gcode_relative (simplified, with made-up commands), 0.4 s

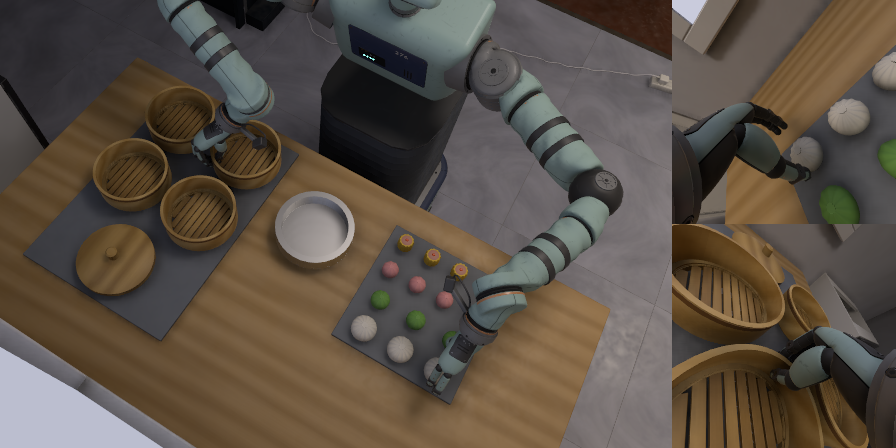R 518 -215 842, 0 0 -100, 71 -70 0, 0, tips 14 32 104, 21 42 104, 4 43 105. L 667 401 862, 0 0 -100, -100 0 0, 62, tips 13 -2 105, 18 -76 106, 4 -77 105. Base. Camera 1006 289 1916, -41 -17 -89, -50 86 7

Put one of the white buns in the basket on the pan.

T1 G91 G1 X2.8 Y10.3 Z44.2 A0.0 B0.0 C0.0 S0.3
T1 M100 (thumb) 1.3 3.1 -2.7
T1 M100 (index) -0.4 -3.0 -2.3
T1 M100 (middle) 0.3 -1.6 -0.4
T2 G91 G1 X0.0 Y0.0 Z0.0 A0.0 B0.0 C0.0 S62.3
